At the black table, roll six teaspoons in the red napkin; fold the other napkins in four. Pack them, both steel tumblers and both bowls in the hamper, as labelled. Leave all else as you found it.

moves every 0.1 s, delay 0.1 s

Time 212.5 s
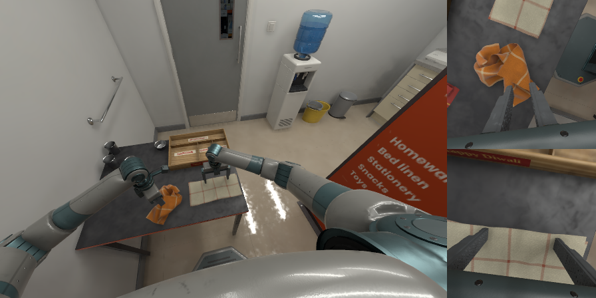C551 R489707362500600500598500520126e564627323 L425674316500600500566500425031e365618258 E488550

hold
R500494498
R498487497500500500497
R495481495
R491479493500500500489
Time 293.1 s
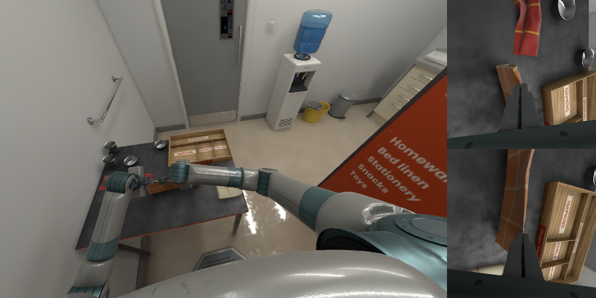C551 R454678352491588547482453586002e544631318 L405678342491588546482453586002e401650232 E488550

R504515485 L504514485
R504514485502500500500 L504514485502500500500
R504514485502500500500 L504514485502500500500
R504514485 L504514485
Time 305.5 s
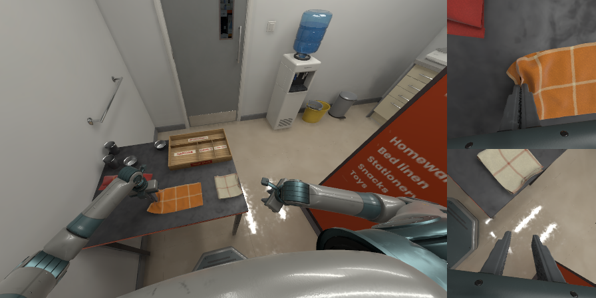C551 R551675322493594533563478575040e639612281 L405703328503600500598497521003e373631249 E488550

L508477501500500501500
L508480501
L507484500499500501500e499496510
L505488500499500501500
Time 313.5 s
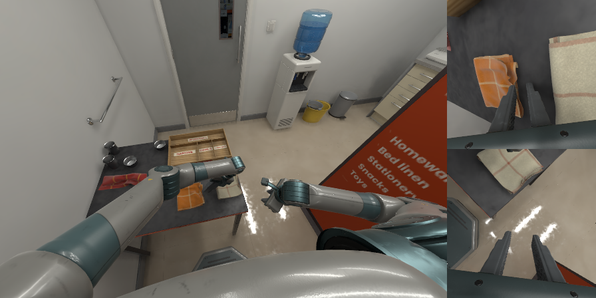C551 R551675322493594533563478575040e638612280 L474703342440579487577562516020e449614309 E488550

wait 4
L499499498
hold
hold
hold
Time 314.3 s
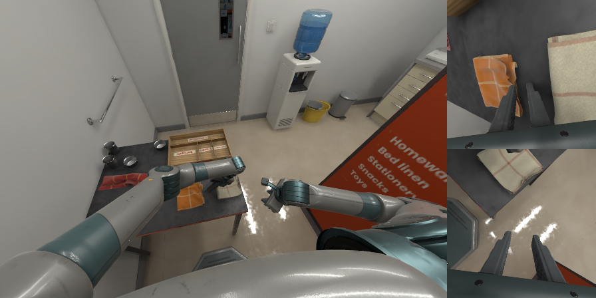C551 R551675322493594533563478575040e638612280 L474703342440579488577562516020e449614309 E488550

L501496499501500498500
L502493500501500495505
L504488501502500491500
L504485501502500489505e472491507
L506485502503500488500
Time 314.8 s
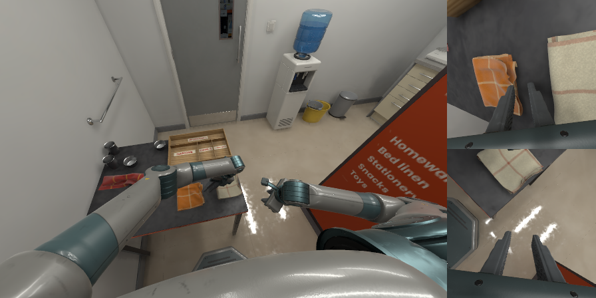C551 R551675322493594533563478575040e638612280 L475701342443582488580558516025e445614310 E488550

L507486502503500487503
L509491502502499487500
L510494503502499487500
L511497503502500487500
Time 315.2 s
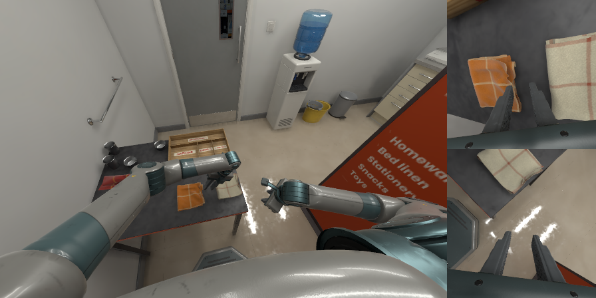C551 R551676322493594533563478575040e638612280 L477697343456589491587545518031e435612311 E488550

L511498503503500487504
L511498503503500486500
L511498503503500486503
L512498503503500486500
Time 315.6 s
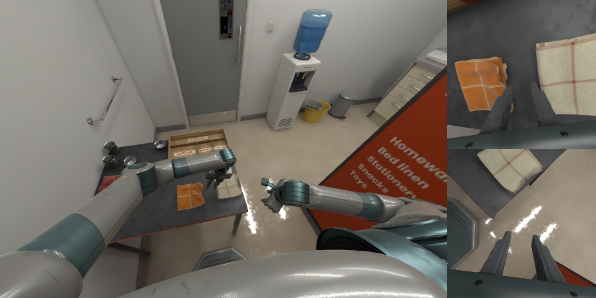C551 R551676322493594533563478575040e638612280 L481696344470595494593531519035e428612310 E488550

L512498503503500487500
L512498503502500487500
L512498503502500487504
L512498503503500487500
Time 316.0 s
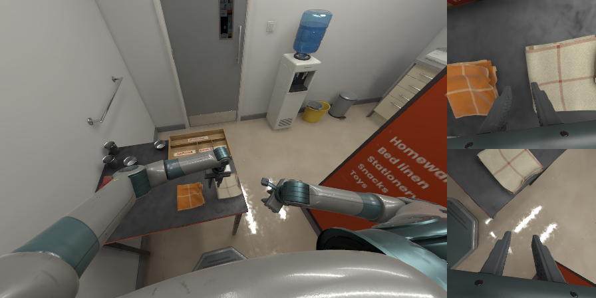C551 R551676322493594533563478575040e638612280 L486696346485599497597515520038e422614308 E488550

L511498503503500487500e484503494
L510500503503500488500
L508504502502500490500
L506512501
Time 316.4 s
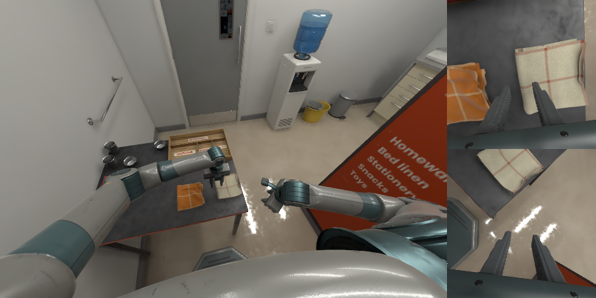C551 R551676322493594533563478575040e638612280 L490696347500600500598500520042e417615306 E488550

L504518500
L502521499500500499500
L501520499
L500517498
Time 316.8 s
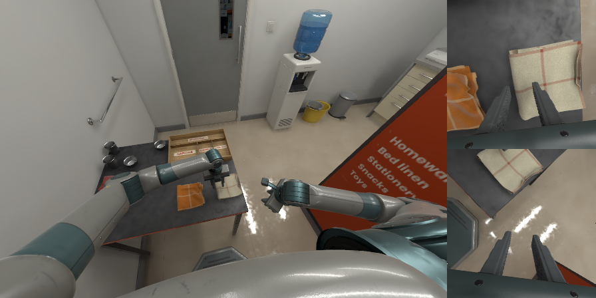C551 R551675322493594533563478575040e638612280 L491701348505600501598495520042e417618304 E488550

L499513499
L499508499
L499505499
L499504499
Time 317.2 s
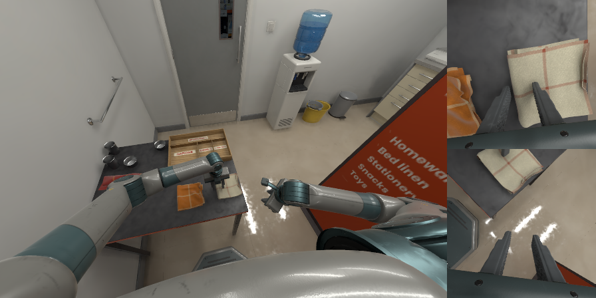C551 R551675322493594533563478575040e638612280 L492706348505600500598495520042e418620303 E488550

L499503499
L499502499
hold
hold
L501501499500500500496
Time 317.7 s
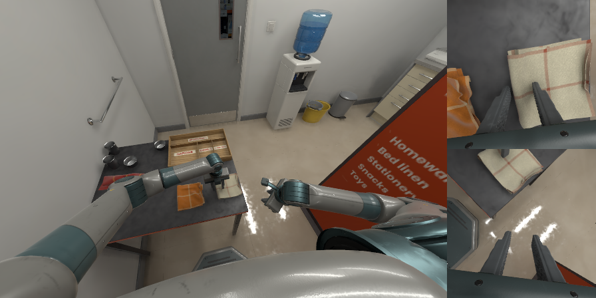C551 R551675322493594533563478575040e638612280 L491707348505600501598495520042e419620302 E488550

L502501500500500499490
L504501500
L504501500500500500494
L504501500
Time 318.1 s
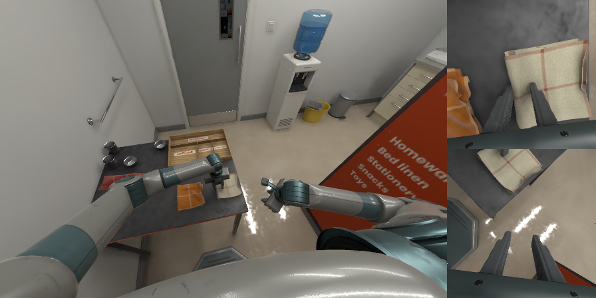C551 R551676322493594533563478575040e638612281 L492707348505600501598495520033e419620302 E488550

L504501499500500500494
L504501499
L504501499500500500494
L504501500
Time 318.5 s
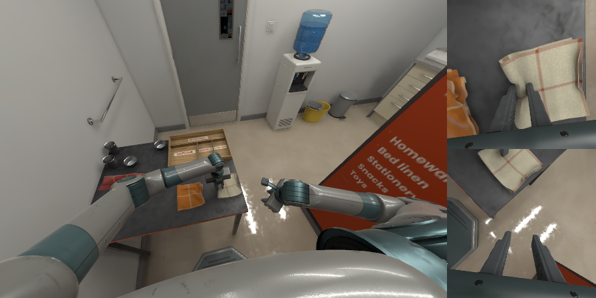C551 R551676322493594533563478575040e638612280 L493707348505600501598495520021e420620303 E488550

L503501499500500500495
L504501500
L503502499500500500496
L504502499
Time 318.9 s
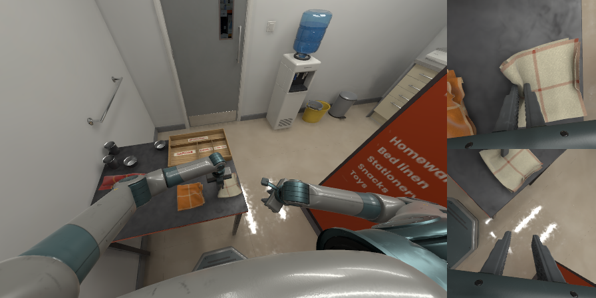C551 R551676322493594533563478575040e638612281 L495707349505600501598495520011e422620303 E488550

L503502499
L503502499
L502502499500500500497
hold
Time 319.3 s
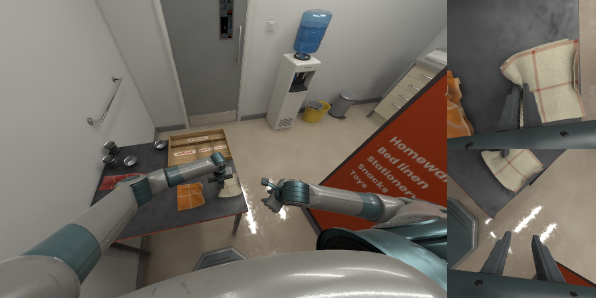C551 R551675322493594533563478575040e638612281 L496707349505600501598495520006e423620303 E488550

hold
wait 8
L500496499
L501489499e498494505
L502479500e497490508
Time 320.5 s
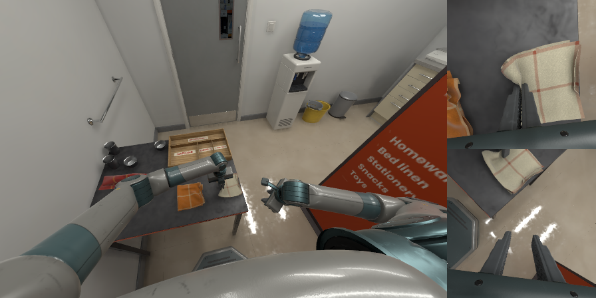C551 R551675322493594533563478575040e638612281 L496707349505600501598495520003e424620304 E488550

L503471500
L503467500
L504465500
L502465500500499500500
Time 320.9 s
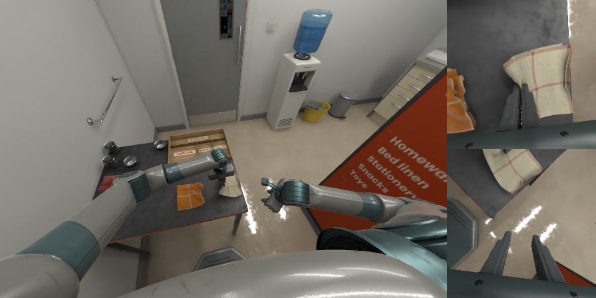C551 R551675322493594533563478575040e638612280 L498699349505600501598495520003e422617306 E488550

L501464501500498501500
L500465500500497501500
L499465500499496502500e500484511
L499465500499495502500e500484511
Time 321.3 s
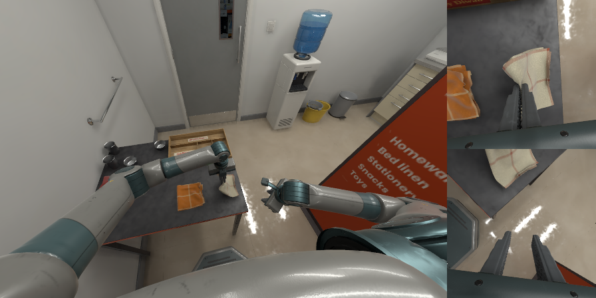C551 R551675322493594533563478575040e638612280 L498688350505600501597495522003e421613308 E488550

L499464500499495502500e500483511
L499464500499496501500
L499465499499496501500
L498467499500496502500
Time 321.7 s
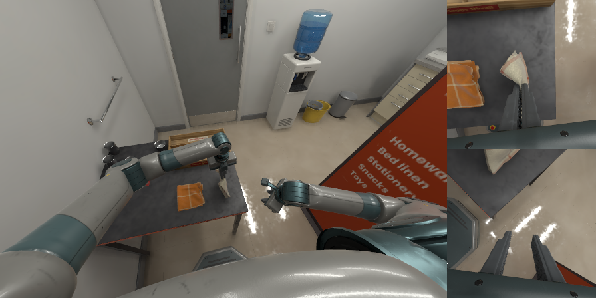C551 R551676322493594533563478575040e638612280 L498676350503600501596497527003e420608312 E488550

L499469499500496502500
L499473499500497502500
L499476500499497501500
L499482499
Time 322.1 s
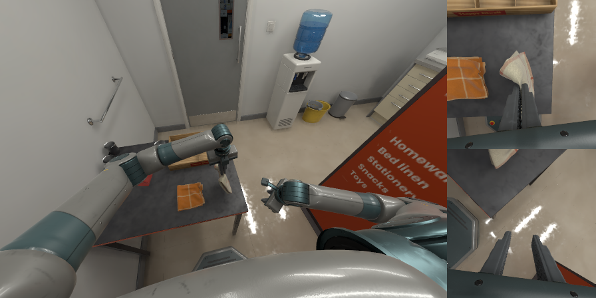C551 R551676322493594533563478575040e638612280 L498666350501600501595499531003e420604314 E488550

L499486499500498500500
hold
L499495499
hold
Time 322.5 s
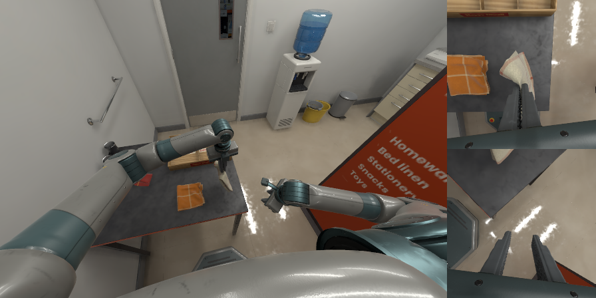C551 R551676322493594533563478575040e638612280 L498661350500600500594500534003e420602316 E488550

hold
hold
hold
hold
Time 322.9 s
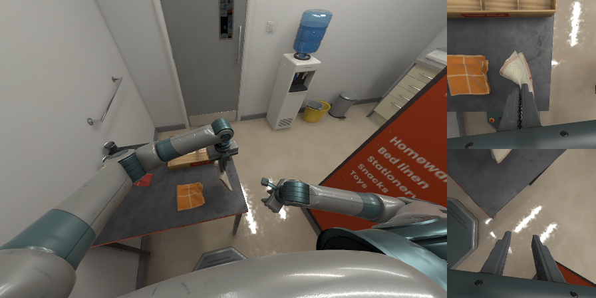C551 R551676322493594533563478575040e638612280 L498660350500600500594500534003e420602316 E488550

hold
hold
hold
hold
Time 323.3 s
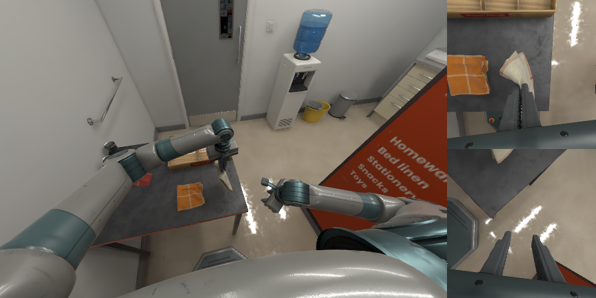C551 R551676322493594533563478575040e638612280 L498660350500600500594500534003e420602316 E488550

hold
hold
hold
hold
